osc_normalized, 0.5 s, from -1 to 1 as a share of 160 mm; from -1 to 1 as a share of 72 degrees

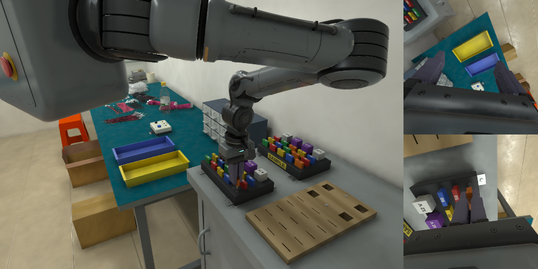R 334 -243 84, 0 0 -100, -91 42 0, 9. L 320 184 416, 0 0 -100, -42 91 0, 94. Base. Camera -226 -577 550, 69 57 -44, 62 -78 -3

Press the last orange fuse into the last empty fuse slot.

[0.002, 0.003, -0.036, 0.000, 0.000, 0.000, 1.00, 0.000, 0.000, 0.000, 0.000, 0.000, 0.000, -1.00, 0.000, 0.000, 0.000]
